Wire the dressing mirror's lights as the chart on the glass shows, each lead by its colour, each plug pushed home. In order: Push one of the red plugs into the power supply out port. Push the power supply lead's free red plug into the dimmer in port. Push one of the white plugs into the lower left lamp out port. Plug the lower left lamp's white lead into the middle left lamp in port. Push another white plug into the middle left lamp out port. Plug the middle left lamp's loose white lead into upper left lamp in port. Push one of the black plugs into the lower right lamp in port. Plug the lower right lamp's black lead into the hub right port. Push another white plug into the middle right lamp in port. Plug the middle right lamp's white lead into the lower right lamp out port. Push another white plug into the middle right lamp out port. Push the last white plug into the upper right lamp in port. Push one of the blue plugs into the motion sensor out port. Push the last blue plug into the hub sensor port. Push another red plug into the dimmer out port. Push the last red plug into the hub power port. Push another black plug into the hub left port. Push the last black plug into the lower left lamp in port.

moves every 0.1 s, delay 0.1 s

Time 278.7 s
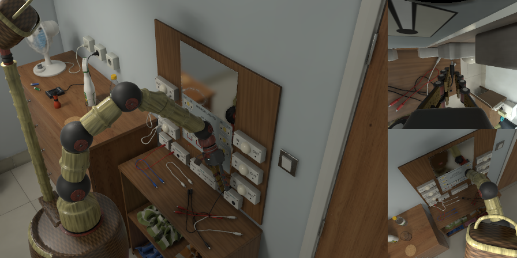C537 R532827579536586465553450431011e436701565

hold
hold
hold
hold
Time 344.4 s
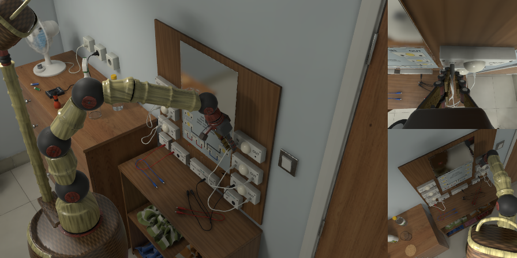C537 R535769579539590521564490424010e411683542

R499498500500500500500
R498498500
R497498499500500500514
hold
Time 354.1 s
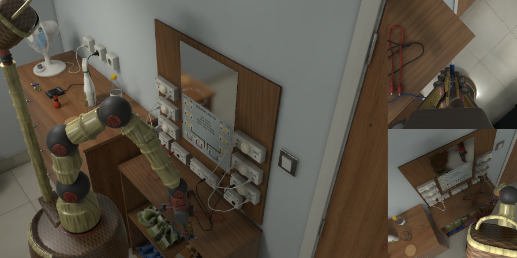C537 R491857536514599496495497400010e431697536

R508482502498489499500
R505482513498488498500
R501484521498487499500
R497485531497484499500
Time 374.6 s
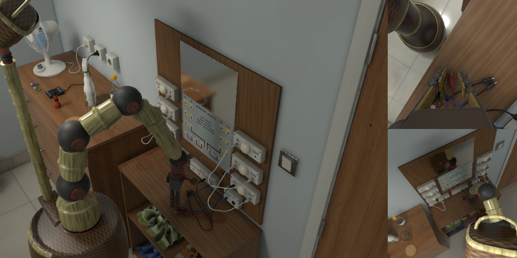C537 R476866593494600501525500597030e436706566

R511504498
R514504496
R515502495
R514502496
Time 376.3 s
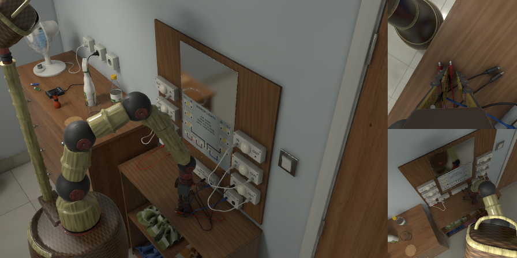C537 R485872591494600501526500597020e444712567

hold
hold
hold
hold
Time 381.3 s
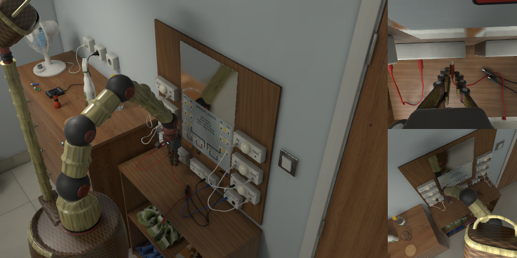C537 R473856653507600506563500422011e426709593

R504497502500500501500
R504498502
R504499502500500500500
R504498502
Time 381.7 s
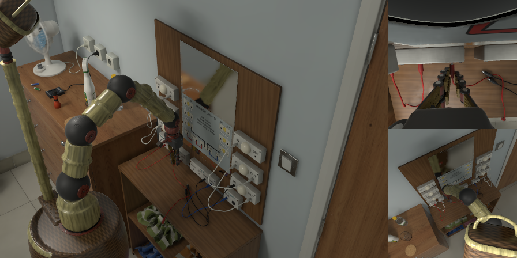C537 R475856654506600505562500422011e427710594

R505497503
R505497503501500499500
R506497504
R507496505
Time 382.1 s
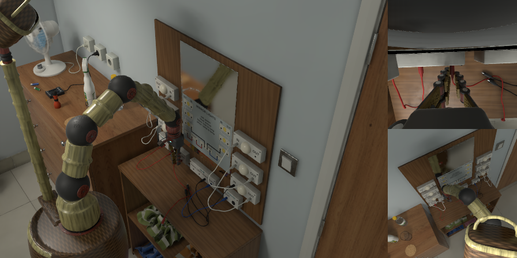C537 R476856655506600505563500422011e427711594

R507496505
R508496506502500498500
R508496505
hold
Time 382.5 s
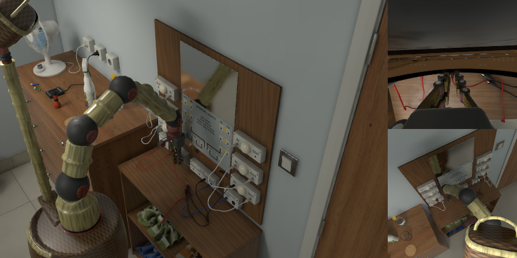C537 R477856656506600505563500422011e428712595

hold
R503497501501501499500
R501498499500501500500
R500498498
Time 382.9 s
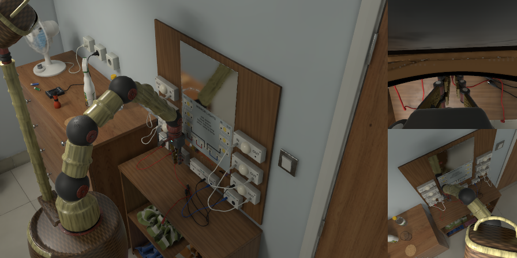C537 R477856656506600505563500422011e428712595

R499498498500500499513
hold
hold
hold
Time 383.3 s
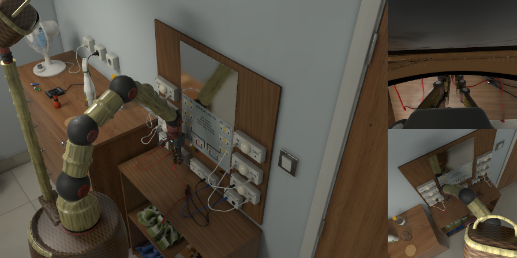C537 R477856656506600505563500422011e428712595

hold
hold
R499496498
R496487493500501500500
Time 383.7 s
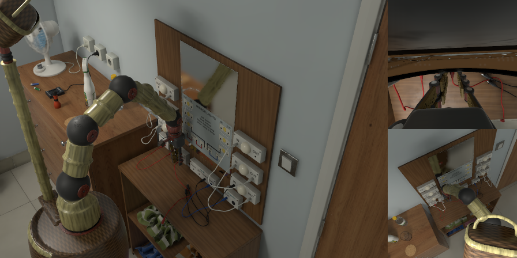C537 R477856656507600505562499422024e428712595

R493477487501503501500
R491474476501512501500
R491477467501522502506
R493486464501530502500
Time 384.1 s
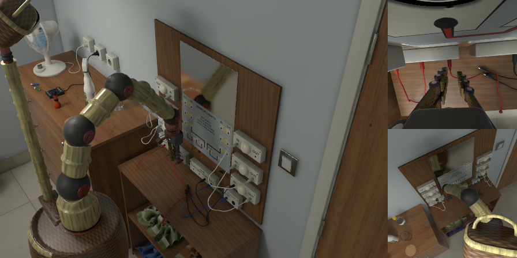C537 R474848651506600505556501417024e424705589

R496493465500534503500
R497499467500536503500
R498499469501537502500
R497500468501538502500
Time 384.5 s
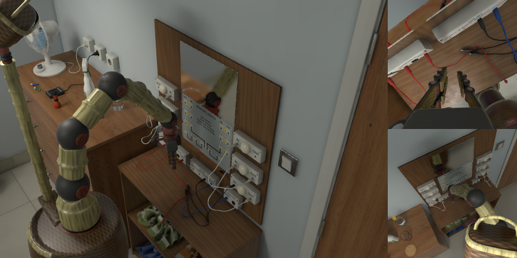C537 R472845636505600504511504401028e422699580

R497499467500538502500
R497500468500537502500
R498501469500537502500
R498501469500537502500
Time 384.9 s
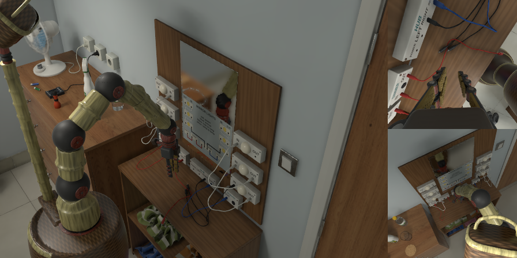C537 R471846623504600503456505411030e420696574

R497502468500538502500
R497502469500538502500
R497503470500538502500
R499503472500538501500
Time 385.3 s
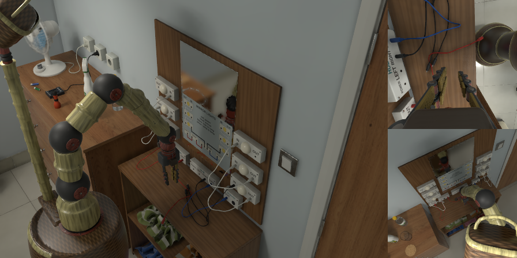C537 R469847610502600502414503449030e420694568

R498505473499538501500
R498507473499539501500
R499508475499539501500
R498509476499537501500
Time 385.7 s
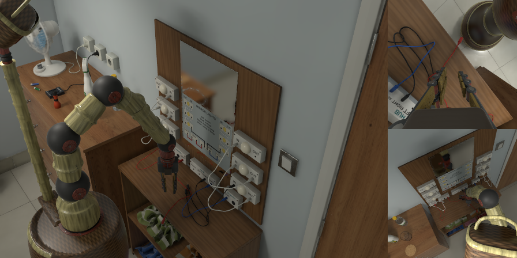C537 R469850598501600501400501504030e421694563

R498511477499534501500
R499513480500528500500
R498515483500521500500
R499515488499512500500
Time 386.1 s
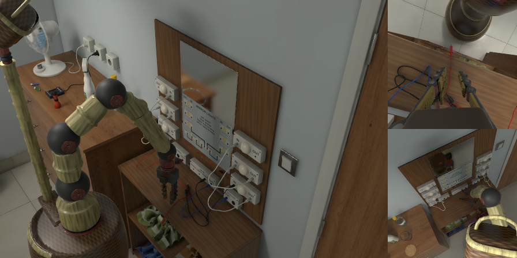C537 R468855589500600501414500552030e424696561

R499513493499505500500
R499508497
hold
hold
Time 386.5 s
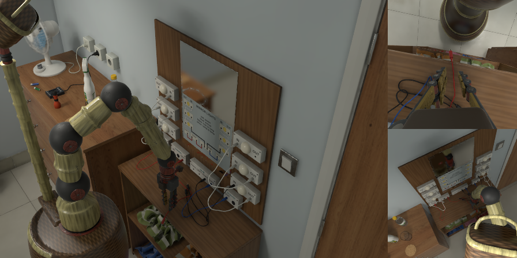C537 R468861586500600500421500561030e428699562

hold
R500506500500501500488
R500514500
R500518499
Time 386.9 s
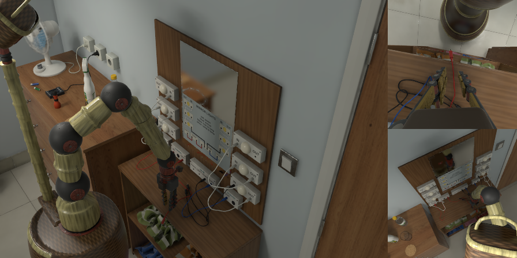C537 R468862586500600500421500562030e428700562

R500517499
R499514499501499499500
R500510499
R500504499
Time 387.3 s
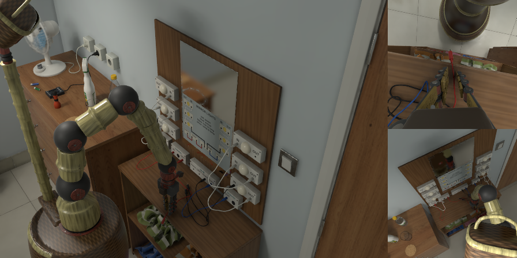C537 R468871586500600500421500561018e434706565

hold
R499499499
R499499499500500500482
hold
hold
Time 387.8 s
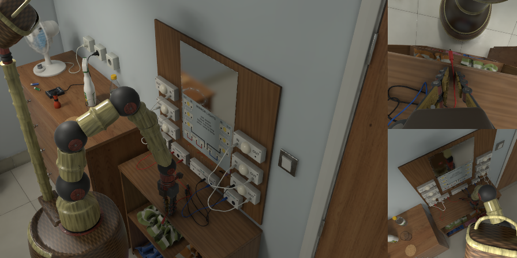C537 R468872586500600500421500561018e434706566

hold
hold
hold
hold
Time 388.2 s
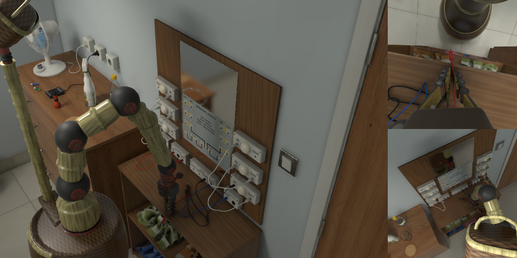C537 R468872586500600500421500561004e434706566

hold
hold
hold
hold
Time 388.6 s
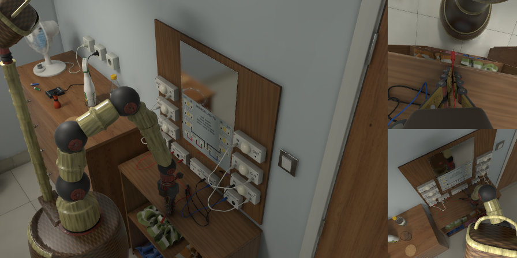C537 R468872586500600500421500561002e434706566

hold
R500497500
R501490504
R503482510
R502479520500497500500
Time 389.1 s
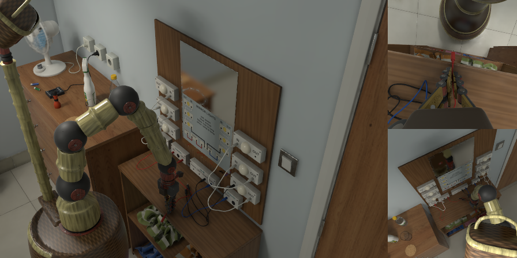C537 R469869587500600500421500561002e433705566

R501482528500493500500
R498490531500489500500
R497497531500485501500
R495502529501483501500
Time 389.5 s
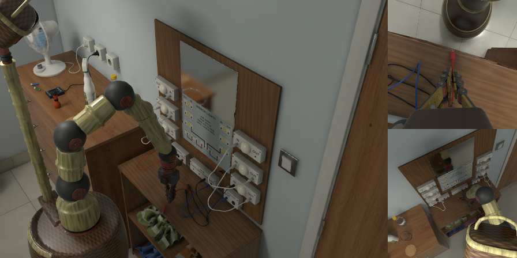C537 R469864599501600499414501551002e429702569

R495504528501483500500
R494505528501483500500
R494507527501483500500
R495508527501485500500
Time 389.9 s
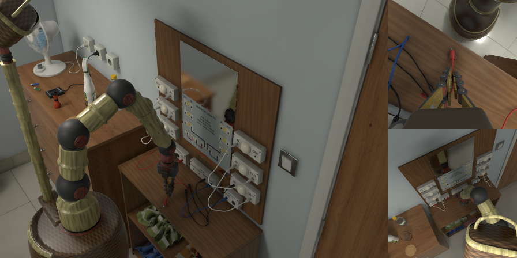C537 R467866612500600499404500527002e429705577

R495509526501489500500
R496507521501494500500
R497504514
R499501506
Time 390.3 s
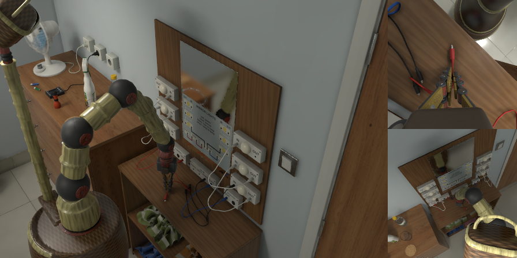C537 R465870623500600499401501514002e429710585

hold
hold
hold
hold
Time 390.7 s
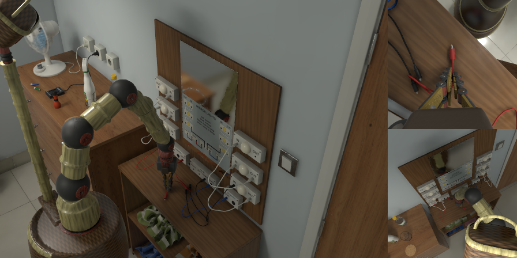C537 R465871624500600500401500514002e429711586

hold
hold
hold
hold
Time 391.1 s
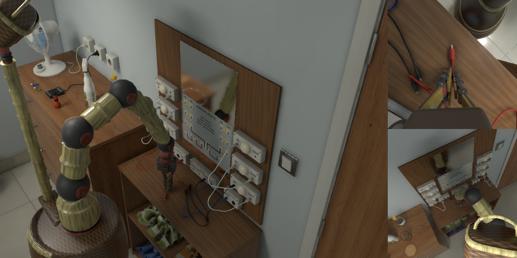C537 R465871624500600500401500514002e429711586

hold
hold
R500499499500500500528
hold
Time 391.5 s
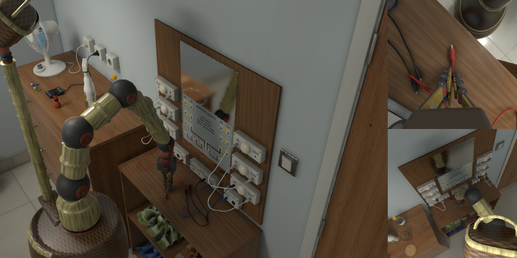C537 R465871624500600500401500514002e429711586

hold
hold
hold
hold
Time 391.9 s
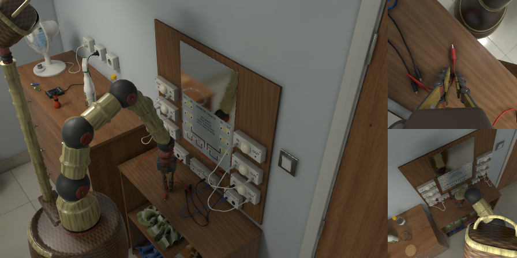C537 R465871624500600500401500514015e429711586

hold
hold
R499495498
R498487495
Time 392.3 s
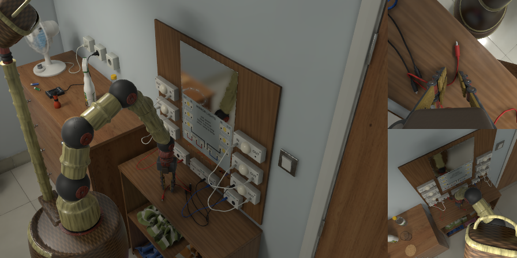C537 R465871624500600500401500514030e429711586

R498482491498501501500
R496483484496502501500
R495488481496502501500
R496494483497502501500
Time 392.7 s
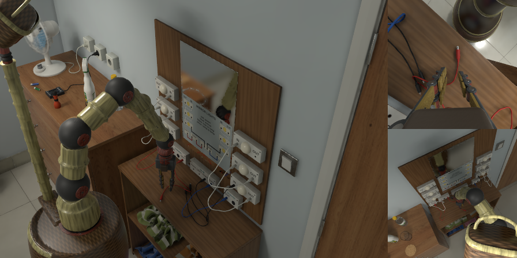C537 R463865619500600496401500516030e427707583

R497498487
R498499493
hold
hold
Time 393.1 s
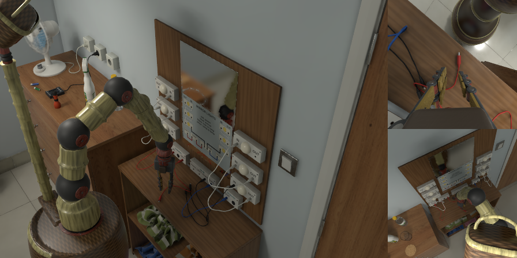C537 R462864615499600495401500517030e426705581

R493502494499501500492
R487505490499503500500
R486510489500503500500
R490514490500502500500
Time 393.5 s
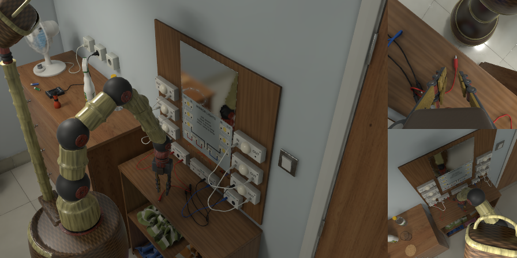C537 R458867612499600494402500520029e425706581

R494515493500501500500
R497513496
R499506498
hold
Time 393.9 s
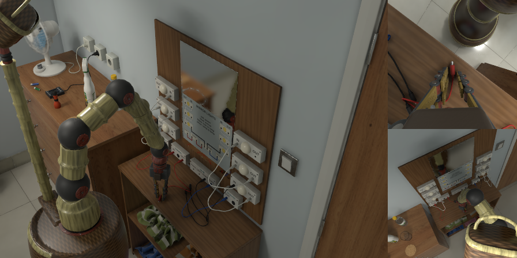C537 R457872611498600493402500521022e427709583

R500500499500500500478
R500500499
hold
hold
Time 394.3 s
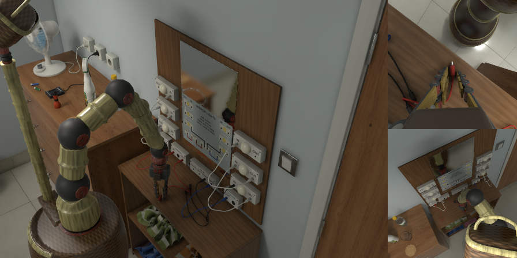C537 R457872611499600494402500521020e427709583

hold
hold
hold
hold
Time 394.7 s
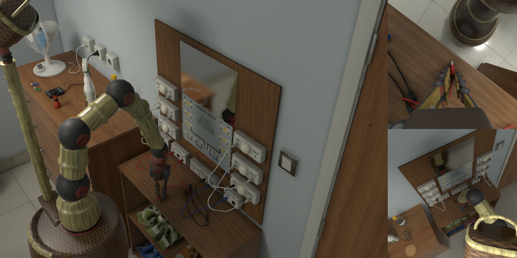C537 R457872611499600493402500521011e427709583

hold
hold
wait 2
R500488499
R500474500
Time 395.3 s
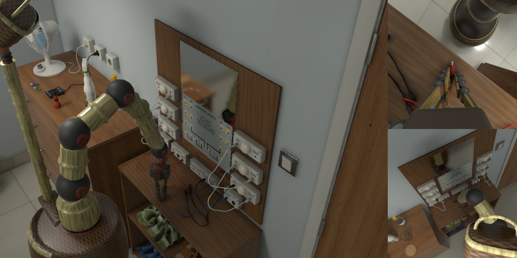C537 R456872611498600493402500521011e427709583

R502458503
R502448504
R504441506
R505438507
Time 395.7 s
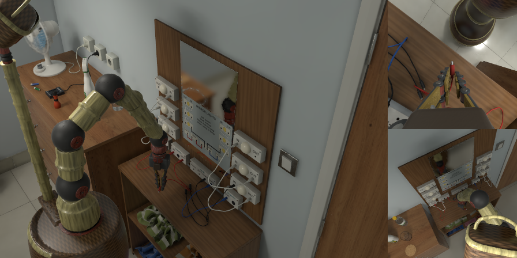C537 R457854612499600494402501521011e420699576

R506438508
R506439508500498501500
R506443508500490501500
R506448508501480501500
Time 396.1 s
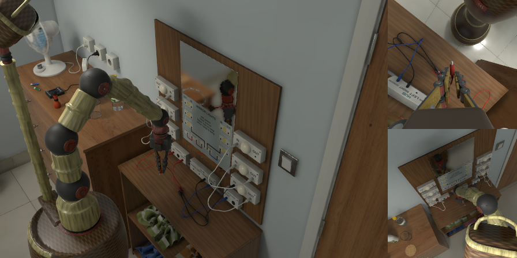C537 R460828616499600494402500518011e410687566

R506456507501471501500
R505463506502466501500
R505470505502465501500
R505473504501467501500
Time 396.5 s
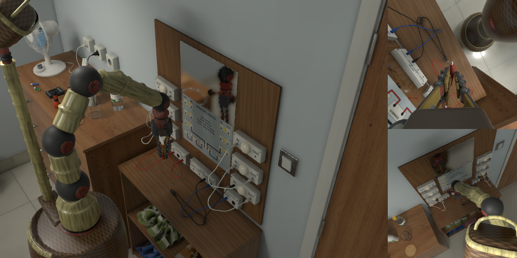C537 R462811619501600496403500475011e404682559

R505476504501470500500
R504479504501473500500
R504482504501476500500
R505484504501479500500
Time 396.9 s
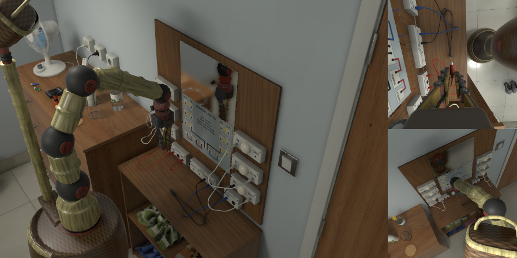C537 R464801621502600498423500436011e401680557

R506489505501482500500
R507493505500484500500
R508499504500484500500
R508504504501484499500
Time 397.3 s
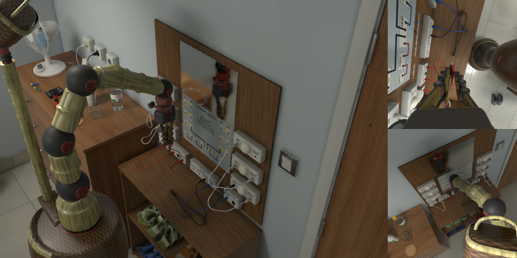C537 R467798624502600499443500418011e402679557

R506509503501482499500
R506511502501480499500
R506515502501477499500
R506518501501473499500
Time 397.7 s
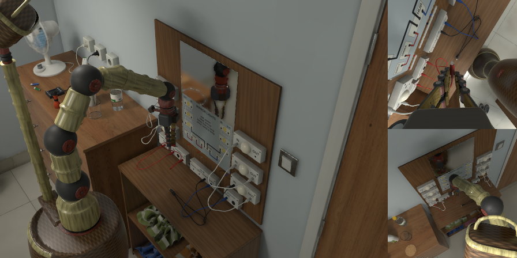C537 R470802626503600500469501405011e405681560

R506521501501470498500
R506522501501467498500
R506525501500465498500
R506528501500464498500
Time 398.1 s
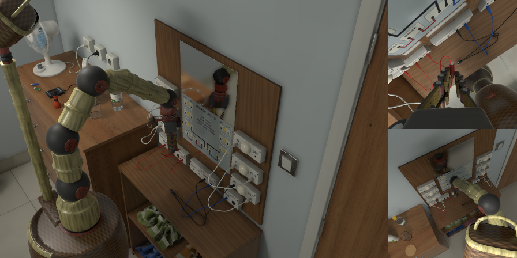C537 R473814627505600502521501402011e410685564

R507533502500465497500
R507539502501469497500
R508547502501480498500
R511553503501490499500
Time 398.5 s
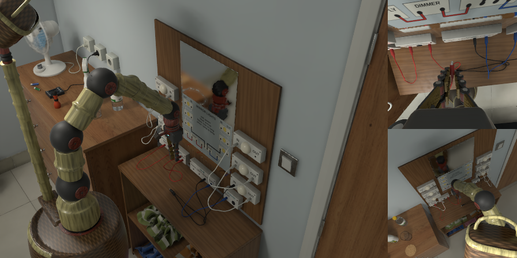C537 R476828629506600504559500419011e415689569

R512553504
R512548504
R513536506
R514524507
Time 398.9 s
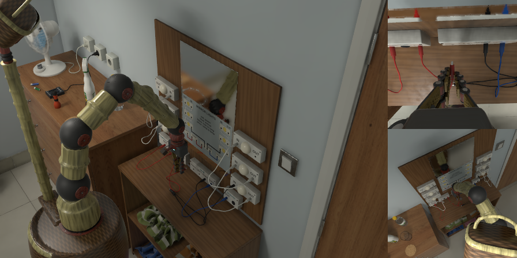C537 R481851631505600504563500423011e427701579

R514512509
R512504509500500499500
R508499506
hold
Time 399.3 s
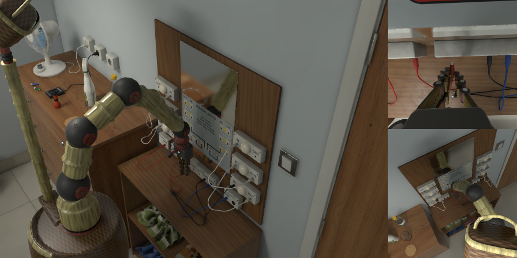C537 R487856635506600504563500423011e433708584

hold
hold
hold
hold
R501499499
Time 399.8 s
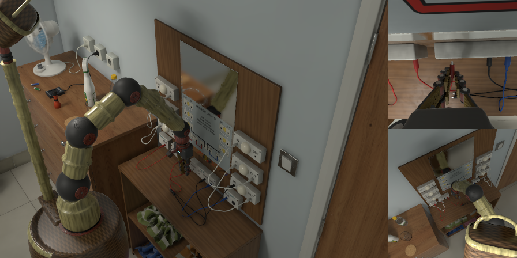C537 R487856635506600505563499423011e433708584

R503498500
R504498501500499500500
R504498502
R504498502
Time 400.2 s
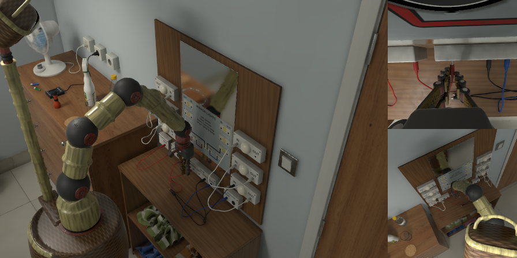C537 R488856636506600504564499423011e434708585

R504498503
R504498502
R505497503
R505497503501500499500
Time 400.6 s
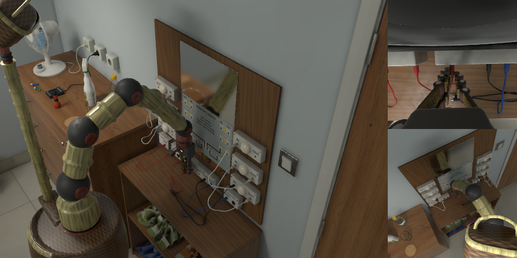C537 R490856637506600504564499423011e435709586

R506496504
R507496505502500499500
R508496505
R508496506
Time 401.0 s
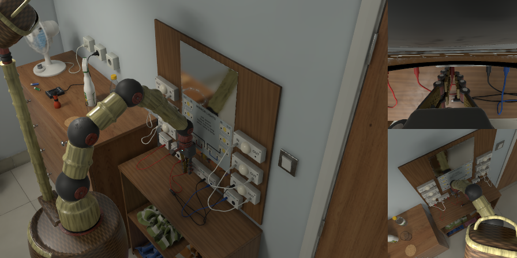C537 R490856638505600504564500423011e436710586

hold
hold
R502497501501500499500
R500498499501500500500
